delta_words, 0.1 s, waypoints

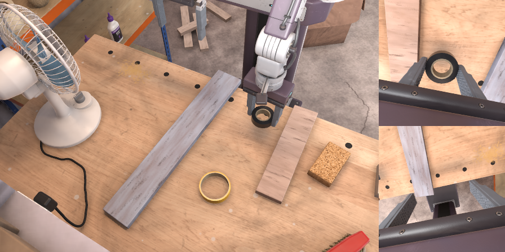R -73 593 694, 0 100 0, -87 0 50, 110. L 134 763 517, 0 100 0, -82 0 57, 61. Camera 840, -7 84 54, 100 9 0

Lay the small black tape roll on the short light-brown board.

R right 1 tipaway 0 L right 50 near 50 tipaway 0 close 10
